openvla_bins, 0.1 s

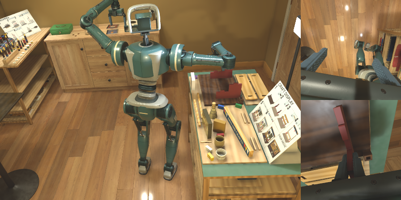R 567 -245 2068, 37 75 55, 3 -60 80, 12. L -253 -602 2094, 9 80 59, 95 12 -30, 110. Base. Camera 2014, -9 -80 -59

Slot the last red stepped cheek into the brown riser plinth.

129 129 129 128 127 129 15 128 128 128 128 128 128 255 128 128 128
